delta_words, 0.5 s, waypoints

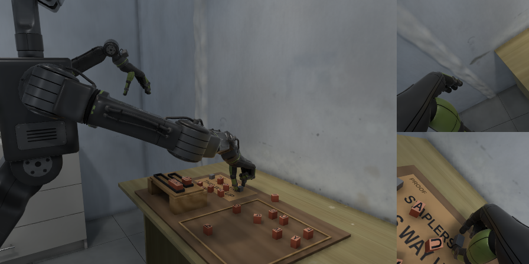R 148 431 1085, 4 100 5, 70 -6 72, 14, tips 15 27 124, 15 68 125, 6 44 75, -10 40 66, -21 39 60. L -282 108 1430, -1 100 0, -81 -1 -59, 96, tips 15 12 123, 21 -106 124, 4 -106 125, -13 -107 122, -28 -104 102. Base. Camera 462, 0 20 98, 100 1 0

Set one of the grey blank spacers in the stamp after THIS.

R left 1 down 2 close 14t500507499i500492499m500500499r500500499l500500500 L right 0 B500500500
